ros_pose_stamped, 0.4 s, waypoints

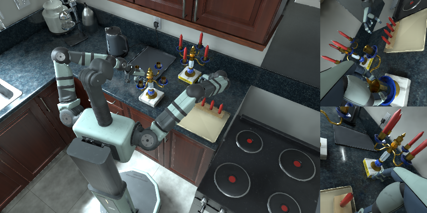R 582 -362 187, -12 23 -97, 90 44 0, 74, tips 12 -4 104, 20 83 105, 5 83 105, -8 34 55. L 438 -12 244, 0 0 -100, -71 70 0, 14, tips 13 -21 104, 12 -58 105, 5 -37 59, -8 -36 52. Base. Camera -417 -447 1212, 58 21 -78, 33 -94 -1
right_pose: {position: {x: 0.5818, y: -0.3616, z: 0.1875}, orientation: {x: -0.527, y: -0.840, z: -0.068, w: 0.111}}
right_gripper: {position: 0.0742}
right_thumb: {thumb_x: 0.0125, thumb_y: -0.0039, thumb_z: 0.1044}
right_index: {index_x: 0.0201, index_y: 0.0830, index_z: 0.1053}
right_middle: {middle_x: 0.0052, middle_y: 0.0828, middle_z: 0.1054}
right_ring: {ring_x: -0.0082, ring_y: 0.0339, ring_z: 0.0553}
left_pose: {position: {x: 0.4377, y: -0.0123, z: 0.2437}, orientation: {x: -0.384, y: 0.923, z: -0.001, w: 0.002}}
left_gripper: {position: 0.0138}
left_thumb: {thumb_x: 0.0132, thumb_y: -0.0211, thumb_z: 0.1042}
left_index: {index_x: 0.0125, index_y: -0.0577, index_z: 0.1051}
left_middle: {middle_x: 0.0052, middle_y: -0.0372, middle_z: 0.0587}
left_ring: {ring_x: -0.0084, ring_y: -0.0357, ring_z: 0.0519}
base: {forward: 0.0000, left: 0.0000, turn_left: 0.000}

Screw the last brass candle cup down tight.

right_pose: {position: {x: 0.5819, y: -0.3616, z: 0.1873}, orientation: {x: -0.527, y: -0.840, z: -0.067, w: 0.111}}
right_gripper: {position: 0.0744}
right_thumb: {thumb_x: 0.0124, thumb_y: -0.0046, thumb_z: 0.1046}
right_index: {index_x: 0.0201, index_y: 0.0824, index_z: 0.1053}
right_middle: {middle_x: 0.0052, middle_y: 0.0830, middle_z: 0.1054}
right_ring: {ring_x: -0.0082, ring_y: 0.0340, ring_z: 0.0549}
left_pose: {position: {x: 0.4380, y: -0.0121, z: 0.2435}, orientation: {x: -0.385, y: 0.923, z: -0.001, w: 0.002}}
left_gripper: {position: 0.0000}
left_thumb: {thumb_x: 0.0076, thumb_y: -0.0326, thumb_z: 0.1023}
left_index: {index_x: 0.0168, index_y: -0.0459, index_z: 0.1023}
left_middle: {middle_x: 0.0051, middle_y: -0.0374, middle_z: 0.0582}
left_ring: {ring_x: -0.0084, ring_y: -0.0356, ring_z: 0.0515}
base: {forward: 0.0000, left: 0.0001, turn_left: 0.000}
